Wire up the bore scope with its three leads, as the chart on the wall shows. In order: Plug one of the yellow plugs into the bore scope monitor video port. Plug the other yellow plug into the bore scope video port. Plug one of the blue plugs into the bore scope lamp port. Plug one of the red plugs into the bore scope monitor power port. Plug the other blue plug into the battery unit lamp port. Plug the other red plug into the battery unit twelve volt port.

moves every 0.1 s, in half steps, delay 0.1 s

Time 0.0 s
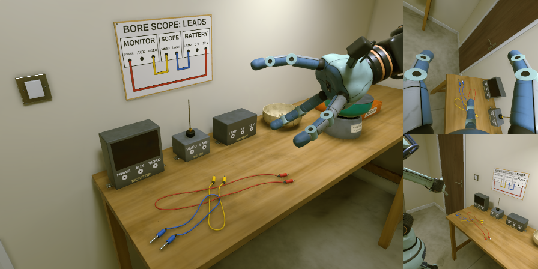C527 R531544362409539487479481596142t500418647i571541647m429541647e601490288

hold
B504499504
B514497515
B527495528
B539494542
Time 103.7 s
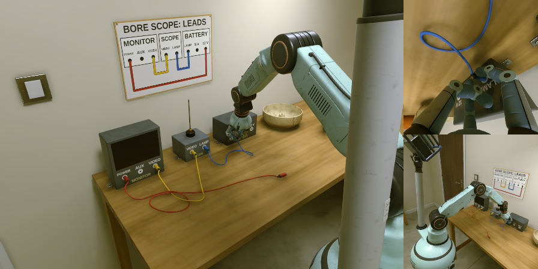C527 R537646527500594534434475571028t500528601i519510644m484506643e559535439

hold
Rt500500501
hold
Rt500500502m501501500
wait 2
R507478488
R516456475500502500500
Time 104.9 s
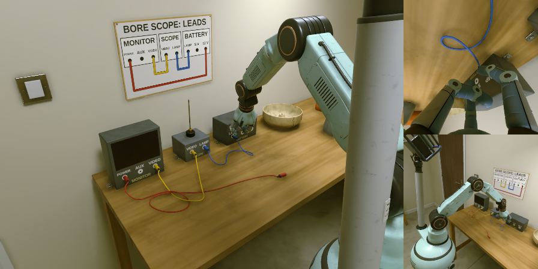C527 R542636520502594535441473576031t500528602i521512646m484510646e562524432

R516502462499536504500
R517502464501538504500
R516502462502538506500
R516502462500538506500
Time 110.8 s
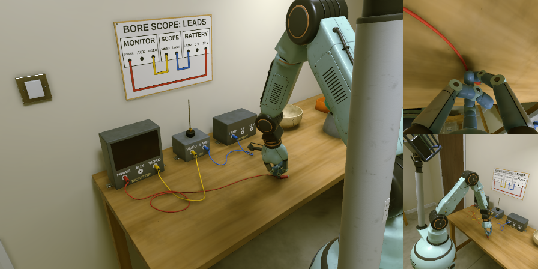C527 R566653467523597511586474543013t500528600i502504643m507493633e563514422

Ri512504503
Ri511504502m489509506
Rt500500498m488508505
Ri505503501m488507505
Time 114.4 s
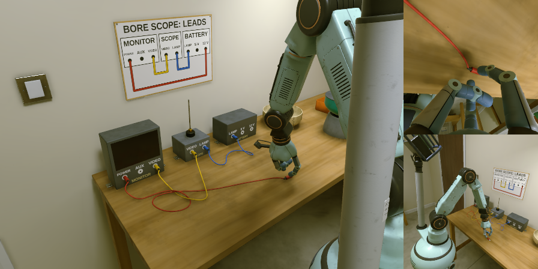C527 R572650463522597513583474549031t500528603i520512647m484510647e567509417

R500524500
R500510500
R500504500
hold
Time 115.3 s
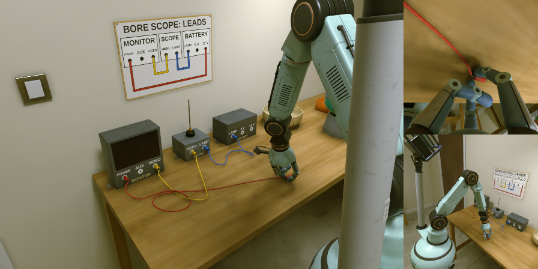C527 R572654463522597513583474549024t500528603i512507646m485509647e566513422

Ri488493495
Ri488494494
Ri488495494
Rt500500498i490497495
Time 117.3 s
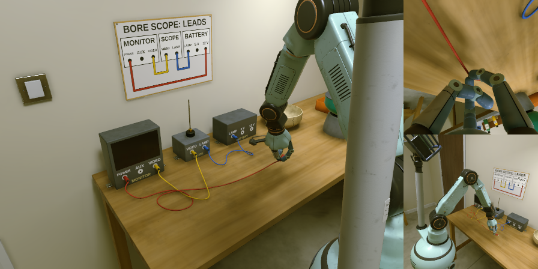C527 R571644481524594523545468584013t500528600i506501644m490502644e567511420

R500500544499464490500
R500500546500464492500
R500500546500462492500
R500500546499462490500
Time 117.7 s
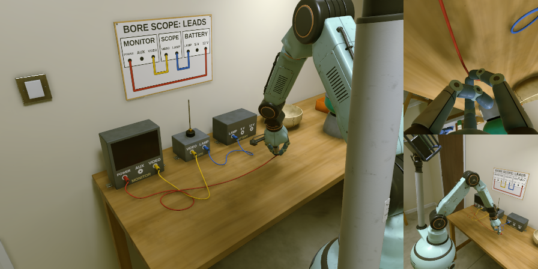C527 R571645492523593529517467593013t500528600i506501644m490502644e568514424

R498498546499464490500
R498500546500464492500
R500500544500464492500
R500498546499462490500
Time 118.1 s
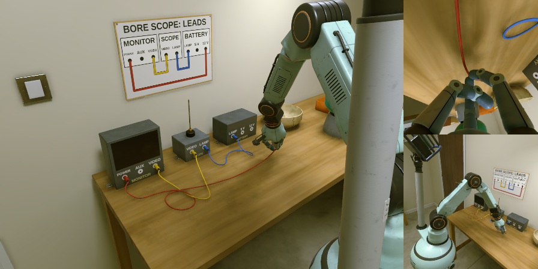C527 R571645502521592534488468594013t500528600i506501644m490502644e568518428

R500500546499464490500
R500500546500464492500
R500500546500462492500
R499500548499462490500
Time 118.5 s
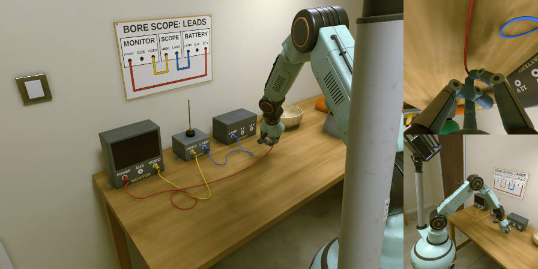C527 R571645512517591538460471587013t500528600i506501644m490502644e569521431

R494502554499464490500
R481508566500468492500
R468512578498474494500
R462516571499484498500
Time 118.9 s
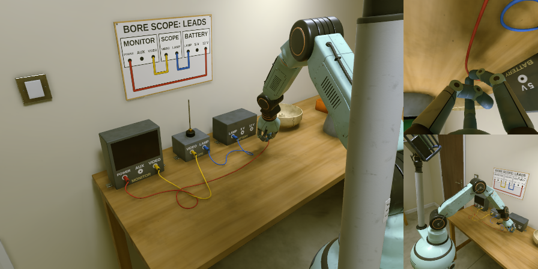C527 R568646525513590541438475574013t500528600i506501644m491502644e570527436

R465514553
R479508529
R492502508502500499500
hold
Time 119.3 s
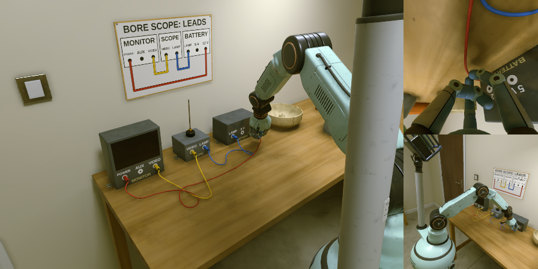C527 R562649535512591541434476571013t500528600i506501644m491502644e567537442

hold
R501488510502502501500
R502480520
R501484525502502501500
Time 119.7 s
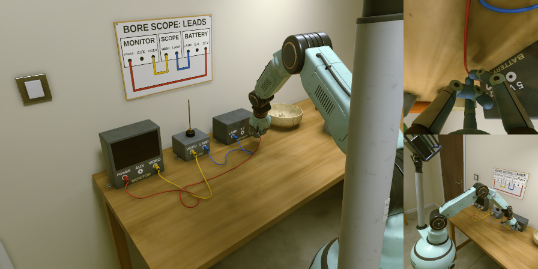C527 R562647536511590542435475572013t500528600i506501644m491502644e568537442

R497492528502502501500
R498500523
R500504516
R499504513
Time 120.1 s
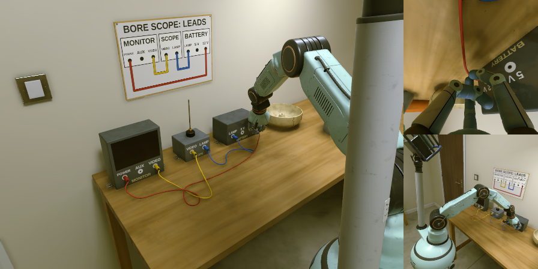C527 R561646542511590543436474572013t500528600i506501644m491502644e568539444

R499504511
R495502512
R491498513
R490498509
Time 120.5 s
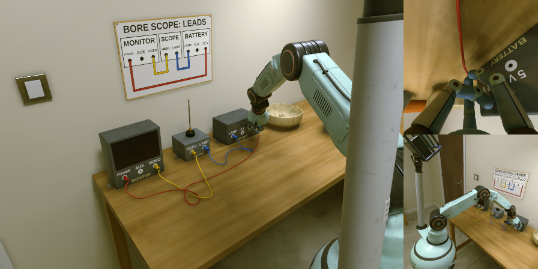C527 R561646544511590543436474572013t500528600i505499643m490500643e568542445

R493500506
hold
hold
R494502510m508504498
R490502515
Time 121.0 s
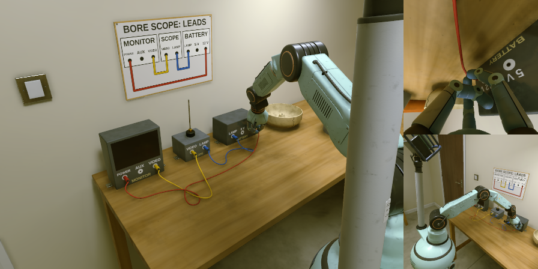C527 R560646544511590543436474572013t500528600i505497643m490498643e567543446

R486502518t500500501i493504498
R485500521m507507499
R483500521
R483502521
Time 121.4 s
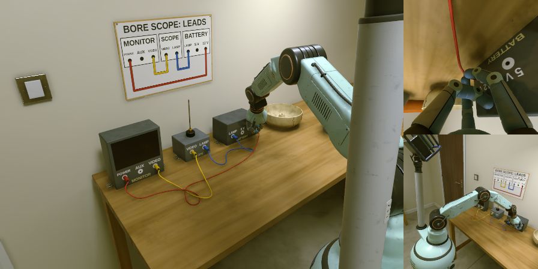C527 R560646546512590542436474573017t500528600i505491641m490493641e567546447

R484502519
Rt500500502
R491500507t500500499
R498498494
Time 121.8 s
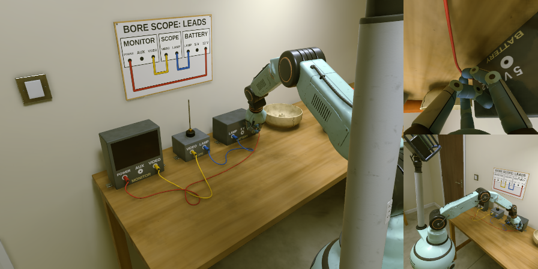C527 R559647548512590542436475573021t500528601i504488639m489490640e567547447

R503498487
R504498484i493508499m509509499
R504498491t500500501i491504497m510505498
hold
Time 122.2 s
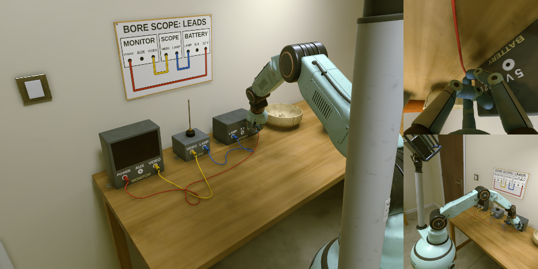C527 R560646545511590543436474572013t500528600i505497643m489499643e567543446

hold
R494500508
R490500515
R486502518
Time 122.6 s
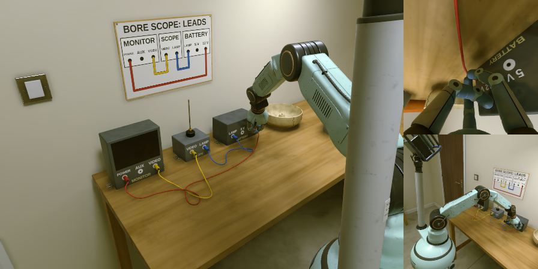C527 R560646545512590543436474572013t500528601i505497643m490499644e567543446

R483500521
R482502524t500500499
R482502526
R486500523
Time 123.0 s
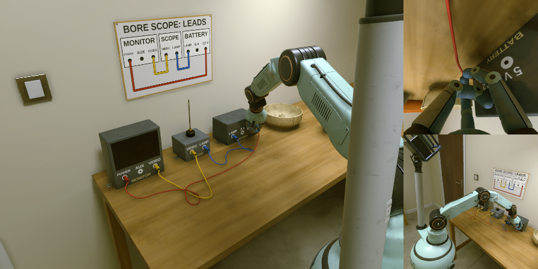C527 R559647547512590542436475573021t500528600i505488640m490490640e567548447

R487500520
R486502518t500499498
R483504515t500498497
R483500515
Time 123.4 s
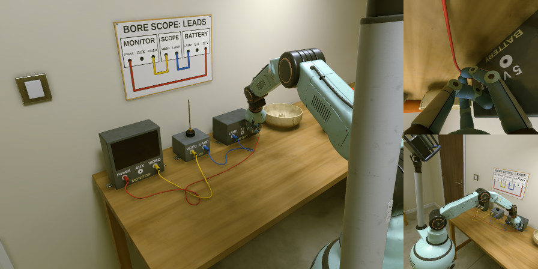C527 R559647548512590542436474573023t500527599i505485639m490487639e567548448

R485498514t500502504
Rt500502504
R487502514t500501501
R493502506t500499496
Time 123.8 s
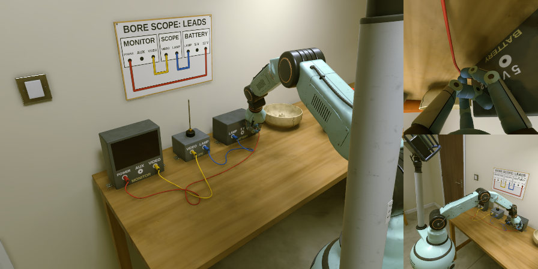C527 R559646548512590542436474572023t500527599i504485639m490487639e567548447

R500500494t500498498
R506498484t500499498
R507498481
R505500488t500502503
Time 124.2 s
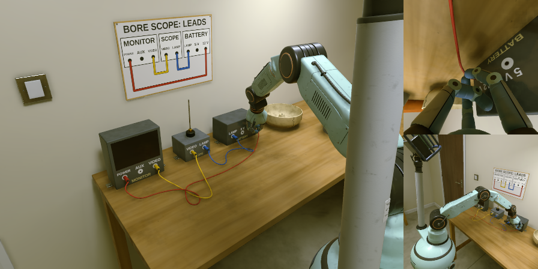C527 R560646545511590543436474572013t500526596i505495642m490496643e567544446

R501500496t500502504i489500494m510501496
Rt500502504i489497493m511499495
Rt500501504
hold
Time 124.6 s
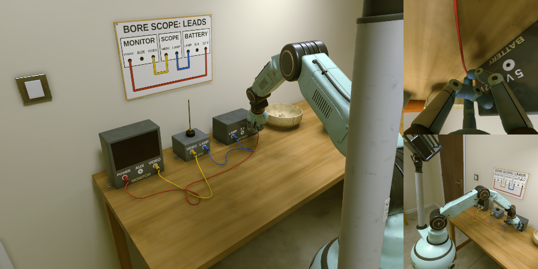C527 R560646544511590543436474572013t500528601i505498643m490499644e567542445

Rt500500501
R501500498
hold
hold
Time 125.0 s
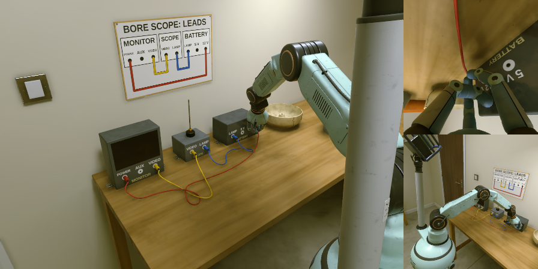C527 R560646544511590543436474572013t500528602i505498643m490500644e567542445

hold
Rt500500499i508504500m493504499
hold
R502498499i508504500m492504499
Rt500500501i509507502m492507501
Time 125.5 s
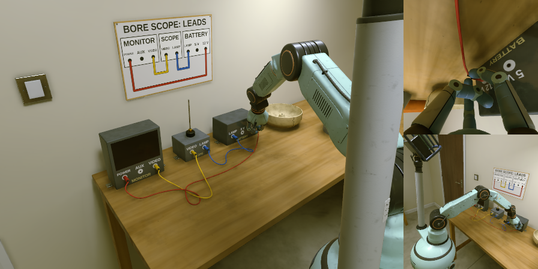C527 R561646544511590543436474572021t500528601i511501643m484503643e568542445

R500500500i510509503m497506503
Ri507508503m500505503
Rt500500498
Ri501503501m502501501
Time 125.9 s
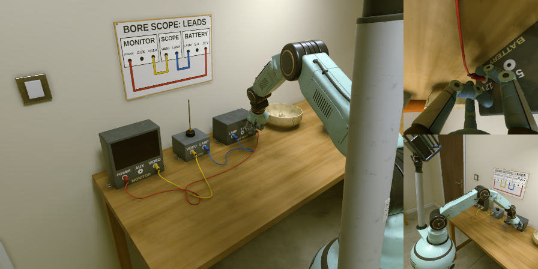C527 R561646544511590543436474572031t500528602i519509646m481509646e568542445

hold
hold
R504504499501502502500
R505508496501502504500t500500501
R503508497
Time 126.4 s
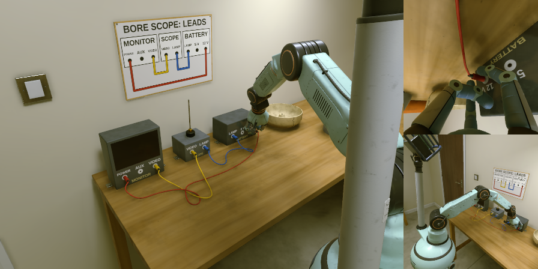C527 R561647544511590543437473572031t500528600i519511646m483510646e568542445

R502502499t500500502
hold
hold
Ri492496501m508496501
Ri489494497m513493495
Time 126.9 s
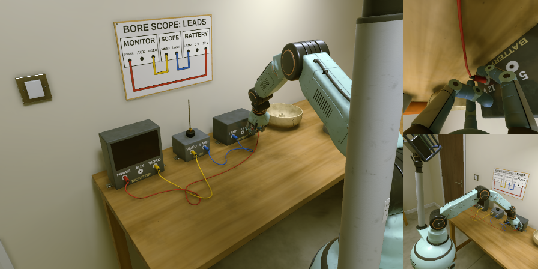C527 R561647544510590543437472572031t500529602i519511646m483510646e568542445

Ri488493496m514492494
Ri487492494m515491491
Ri486493493m515493490
Ri486495493m516493489
